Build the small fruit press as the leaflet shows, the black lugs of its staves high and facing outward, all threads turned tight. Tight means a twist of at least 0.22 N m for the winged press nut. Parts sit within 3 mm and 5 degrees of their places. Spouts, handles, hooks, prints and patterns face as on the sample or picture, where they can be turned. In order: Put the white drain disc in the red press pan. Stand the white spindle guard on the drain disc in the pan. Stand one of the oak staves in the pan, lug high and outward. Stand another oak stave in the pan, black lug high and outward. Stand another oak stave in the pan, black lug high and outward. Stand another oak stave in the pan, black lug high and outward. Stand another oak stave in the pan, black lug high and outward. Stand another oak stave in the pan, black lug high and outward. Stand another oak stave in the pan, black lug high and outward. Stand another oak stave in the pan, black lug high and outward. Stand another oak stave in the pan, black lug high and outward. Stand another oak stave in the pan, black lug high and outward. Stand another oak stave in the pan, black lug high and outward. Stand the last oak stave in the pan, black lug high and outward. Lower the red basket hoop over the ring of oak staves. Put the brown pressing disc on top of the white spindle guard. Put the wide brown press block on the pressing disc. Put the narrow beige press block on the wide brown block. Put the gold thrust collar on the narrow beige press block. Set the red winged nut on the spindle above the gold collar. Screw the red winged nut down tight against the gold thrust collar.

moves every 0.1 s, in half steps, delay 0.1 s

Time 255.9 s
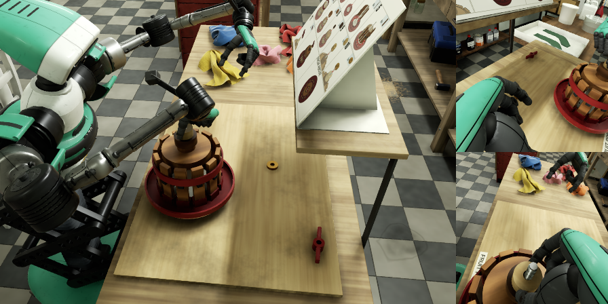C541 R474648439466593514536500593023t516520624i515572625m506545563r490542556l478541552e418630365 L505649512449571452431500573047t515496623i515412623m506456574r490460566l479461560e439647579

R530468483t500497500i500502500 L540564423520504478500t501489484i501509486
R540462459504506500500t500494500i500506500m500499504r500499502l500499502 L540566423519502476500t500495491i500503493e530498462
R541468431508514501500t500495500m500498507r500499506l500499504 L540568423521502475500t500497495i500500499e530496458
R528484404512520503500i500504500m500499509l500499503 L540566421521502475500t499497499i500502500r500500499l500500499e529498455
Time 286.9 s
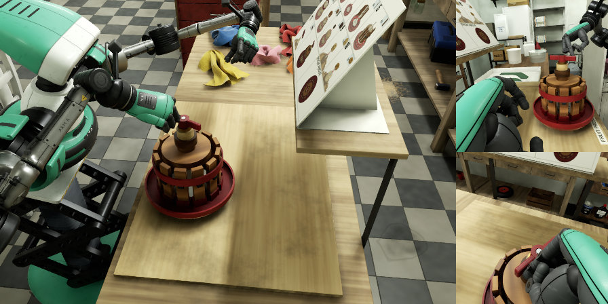C541 R463640441507587549599498489000t521544580i517550625m506544574r490540567l478539560e395634351 L501648519450571451473542587025t516481606i516425607m506457574r490460566l479461559e444653574

R507500511500498502500
R507498511
R507498511
R505500509
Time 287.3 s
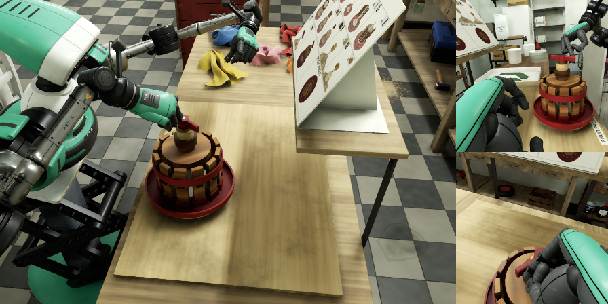C541 R464640443506587549600499490000t521544580i517547624m506544574r490540567l478539560e397633352 L501648519450571451473542587025t516481606i516425607m506457574r490460566l479461559e444653574

R505500509
R507500509i500501500
R509498509
R509498509i500501500
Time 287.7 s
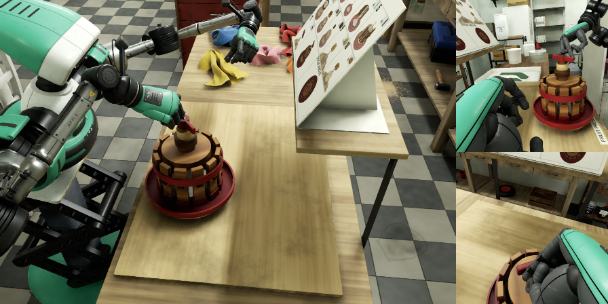C541 R466641445506587549600499490000t521544580i517546624m506544574r490540567l478539560e399632354 L501648519450571451473542587025t516481606i516425607m506457574r490460566l479461559e444653574

R509498509i499503501
R509500509i499504502
R511500507
R511500507i500502501
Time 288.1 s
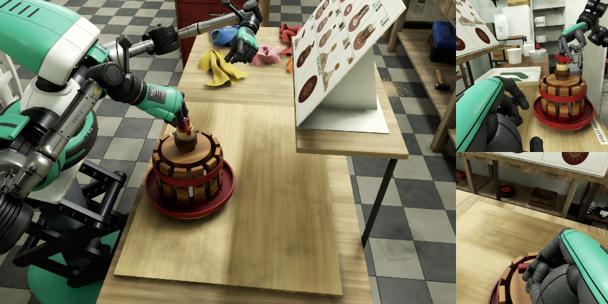C541 R467640446506587549600499490000t521544580i517547624m506544574r490540567l478539560e401631355 L501648519450571451473542587025t516481606i516425607m506457574r490460566l479461559e444653574

R513500507
R513500505
R513500505
R513500505i499505501
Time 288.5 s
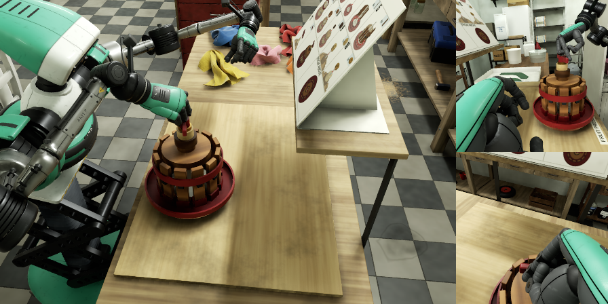C541 R469640447506587549600499490000t521544580i518545624m506544574r490540567l478539560e403630356 L501648519450571451473542587025t516481606i516425607m506457574r490460566l479461559e444653574

R515500504i499506502
R516500502i499506502
R516500502i499505502
R516500502i499507502
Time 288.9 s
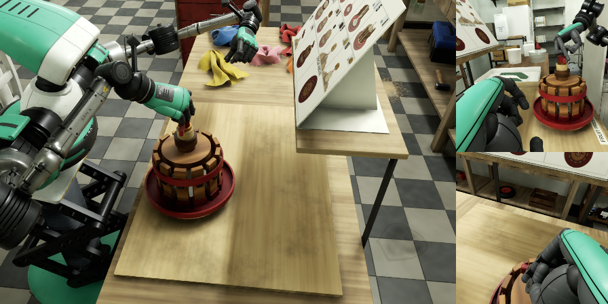C541 R472640448506587549600499490000t521543580i518542623m506544574r490540567l478539560e404630357 L501647519450571451473542587025t516481606i516425607m506457574r490460566l479461559e444653574

R516502500i498509503
R518502498i498510504e500494502
R518502498i497514505
R500500500i497515506
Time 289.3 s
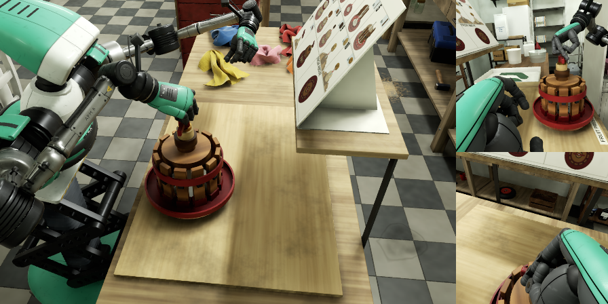C541 R474640448506587549600499490000t521544580i519538620m506544574r490540567l478539560e405630357 L501647519450571451473542587025t516481606i516425607m506457574r490460566l479461559e444653574

R498502500t500501500i497517506
R502504500i497517504
hold
Ri497516504
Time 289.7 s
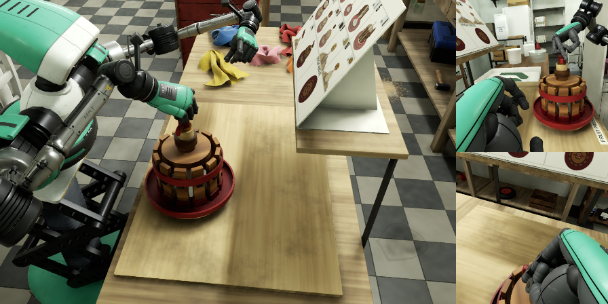C541 R473640448506587549600498490000t521544580i518544623m506544574r490540567l478539560e404629357 L501647519450571451473542587025t516481606i516425607m506457574r490460566l479461559e444653574

hold
R506506499
R498508498i497515504
R487506495498502502500i497516504
R485494494i497515503
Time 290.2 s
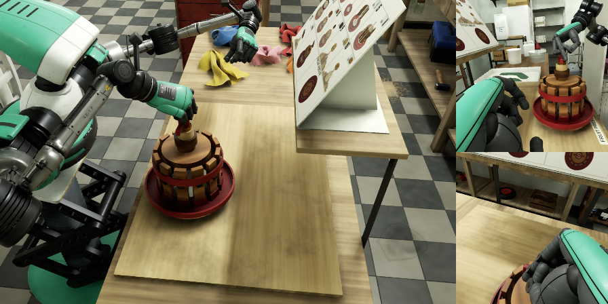C541 R472640448506587549600498490000t521544580i517547624m506544574r490540567l478539560e404629357 L501647519450571451473542587025t516481606i516425607m506457574r490460566l479461559e444653574

R489476489
R498456480502498500500
R503450470502496502500i499505501
R512470442502490502500i501495499
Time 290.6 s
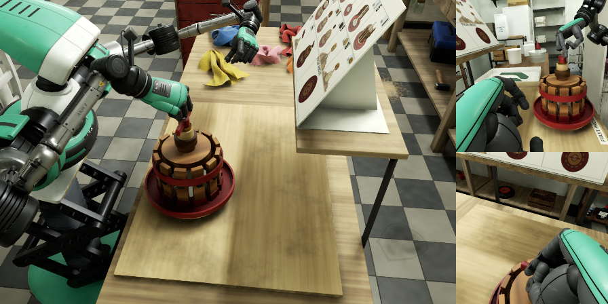C541 R470635446506587549599499490000t521544580i516557627m506544574r490540567l478539560e403629356 L501648519450571451473542587025t516481606i516425607m506457574r490460566l479461559e444653574

R521496415500486500500i501491498
R527510396502484500500
R526510394502484502500i501495498
R525506397502484502500
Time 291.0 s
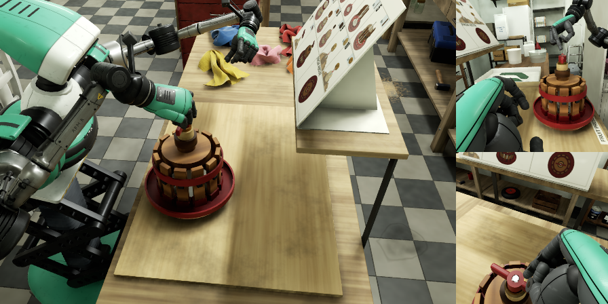C541 R474633428500586551600500500000t521544580i517549625m506544574r490540567l478539560e396637351 L501648519450571451473542587025t516481606i516425607m506457574r490460566l479461559e444653574

R525502399502482500500
R525506399502482500500
R525514399500484500500e489512495
R525528401500484500500
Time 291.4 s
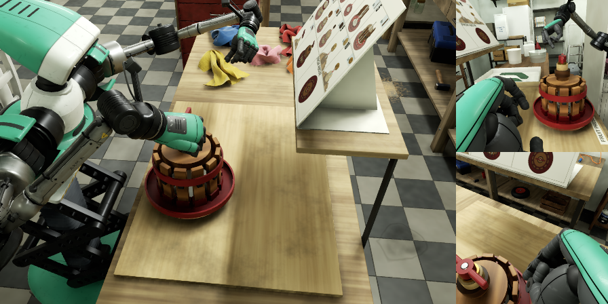C541 R479633409494585552599500511000t521544580i517548624m506544574r490540567l478539560e394641350 L501648519450571451473542587025t516481606i516425607m506457574r490460566l479461559e444653574

R524538405502484500500
R521548413502486502500
R520546423500488500500
R515538440500490500500
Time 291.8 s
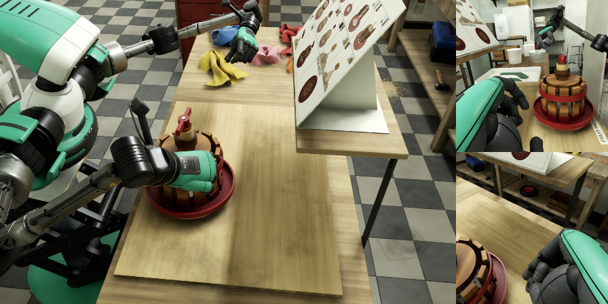C541 R484641389488585552598501522000t521544580i517548624m506544574r490540567l478539560e394643349 L501648519450571451473542587025t516481606i516425607m506457574r490460566l479461559e444653574

R511528456500492500500
R504514477
R501504492
hold
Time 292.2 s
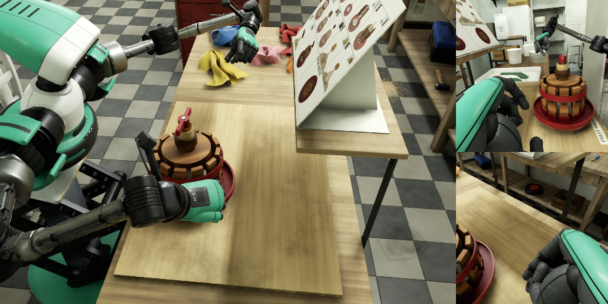C541 R486647380485584552596501528000t521544580i517548624m506544574r490540567l478539560e396645349 L501648519450571451473542587025t516481606i516425607m506457574r490460566l479461559e444653574

hold
Ri500498500
Rt500500508i499506502m500500504
Rt498492529i499526505m499501520r500499513l501498505
Rt496467542i501542503m498522542r499508537l500501526
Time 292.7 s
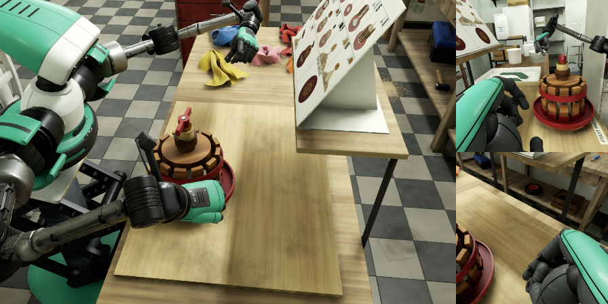C541 R486647380485585551596501527000t521544582i517549625m506544575r490540567l478539560e396645349 L501648519450571451473542587025t516481606i516425607m506457574r490460566l479461559e444653574

Rt495449534i502547499m498555545r497544553l497525546
Rt496454516i504533496m499553530r498561542l493560538
Rt498471501i504519496m500537509r499552518l493560517
Rm500518499r500527501l498538498
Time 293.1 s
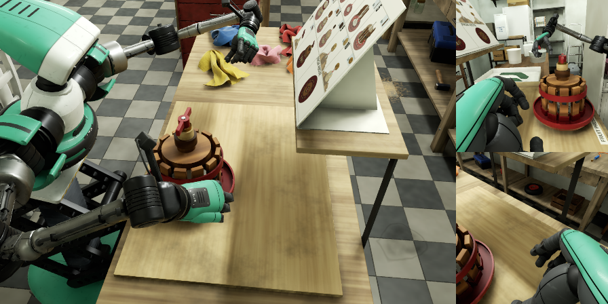C541 R486647380485585551596501527078t516499625i518597627m504588626r488575621l474561607e396645349 L501648519450571451473542587025t516481606i516425607m506457574r490460566l479461559e444653574

Rm500510499r500513498l500514495
Rt500498499
Rl501504498
Rt500499500l500503498
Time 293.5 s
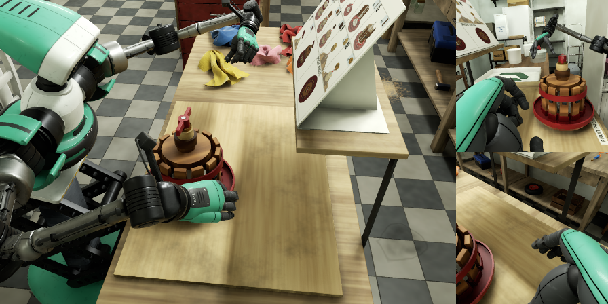C541 R486647380485585551596501527096t515488623i521604625m504606625r488606622l472601604e396645349 L501648519450571451473542587025t516481606i516425607m506457574r490460566l479461559e444653574

Rl500503499
hold
Rl500500501
Rl500500501
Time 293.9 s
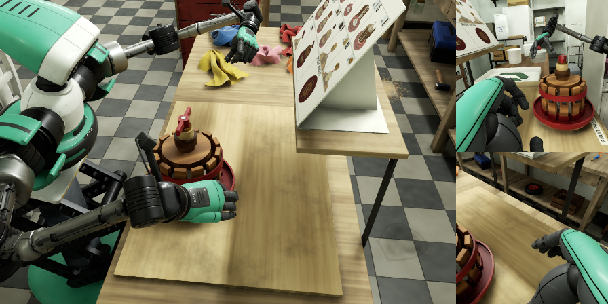C541 R486647380485585551596501527096t515487623i521604625m504606625r487606622l472604602e396645349 L501648519450571451473542587025t516481606i516425607m506457574r490460566l479461559e444653574

hold
Rl500501500
hold
hold
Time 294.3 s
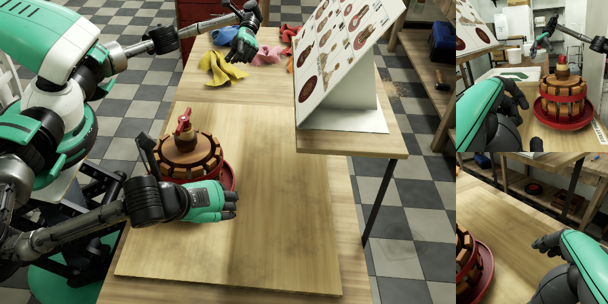C541 R486647380485585551596501527096t515487623i521604625m504606625r487606622l472604602e396645349 L501648519450571451473542587025t516481606i516425607m506457574r490460566l479461559e444653574

hold
hold
hold
hold
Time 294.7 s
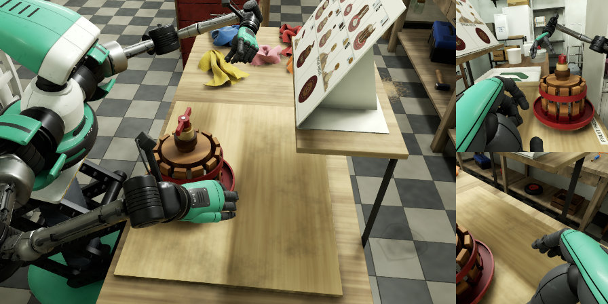C541 R486647380485585551596501527096t515487623i521604625m504606625r487606622l472603603e396645349 L501648519450571451473542587025t516481606i516425607m506457574r490460566l479461559e444653574

hold
hold
hold
hold
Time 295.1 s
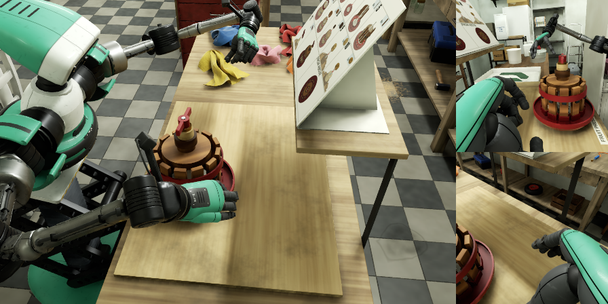C541 R486647380485585551596501527096t515487623i521604625m504606625r487606622l472603603e396645349 L501648519450571451473542587025t516481606i516425607m506457574r490460566l479461559e444653574

done
